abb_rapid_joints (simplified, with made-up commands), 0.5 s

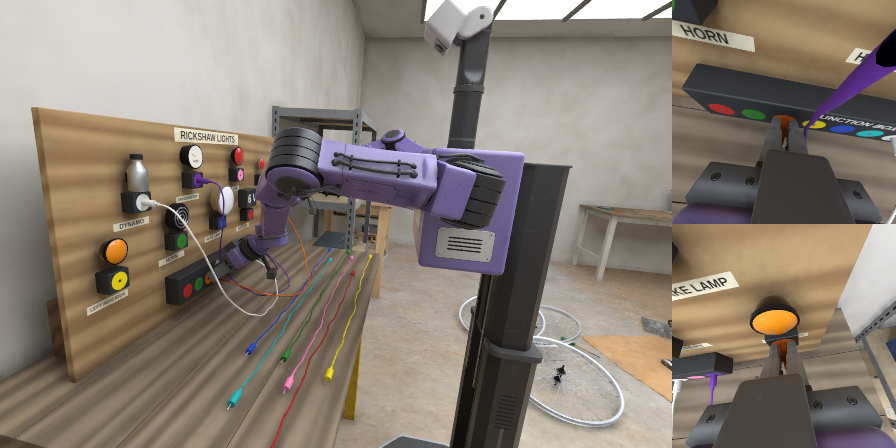R joints 134 56 24 101 45 28 -114, 651 -381 181, 77 -1 -64, -2 -100 0, 12. L joints 101 18 50 92 22 59 -88, 649 70 85, 77 -1 -64, -2 -100 0, 12. Torso joints 779. Base. Camera 192 827 435, 17 -96 -22, -98 -19 6
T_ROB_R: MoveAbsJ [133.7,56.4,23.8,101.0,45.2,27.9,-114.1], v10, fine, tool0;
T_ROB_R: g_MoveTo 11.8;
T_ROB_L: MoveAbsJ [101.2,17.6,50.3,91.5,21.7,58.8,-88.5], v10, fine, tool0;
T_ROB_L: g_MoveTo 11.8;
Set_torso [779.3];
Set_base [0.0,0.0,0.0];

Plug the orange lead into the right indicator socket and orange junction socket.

T_ROB_R: MoveAbsJ [133.7,56.6,23.8,101.0,45.1,27.8,-114.1], v10, fine, tool0;
T_ROB_R: g_MoveTo 26.8;
T_ROB_L: MoveAbsJ [101.1,17.7,50.1,91.6,21.4,58.8,-88.2], v10, fine, tool0;
T_ROB_L: g_MoveTo 26.8;
